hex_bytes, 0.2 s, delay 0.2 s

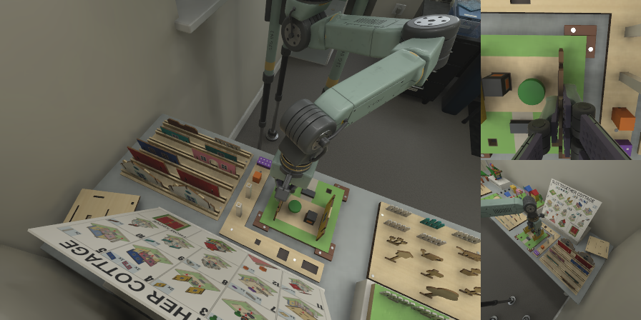R 108 542 261, 0 100 -1, -90 0 43, 3. Base. Camera 621, 0 83 55, 100 1 0

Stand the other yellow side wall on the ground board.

801800835800800800FFF800800800
